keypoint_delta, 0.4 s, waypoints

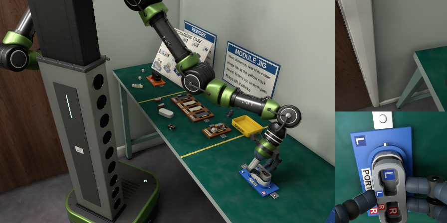R 345 709 671, 4 100 1, 89 -4 45, 26, tips 0 -22 129, 12 21 130, -12 22 130. L -425 603 1465, -12 57 81, 99 0 15, 126, tips 0 75 145, 12 -74 147, -12 -74 147. Base. Camera 1551, 0 55 83, 100 -1 0

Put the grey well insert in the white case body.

R501510500511499506484501493t500508496i500493497m500493497 L500500500 B500500500
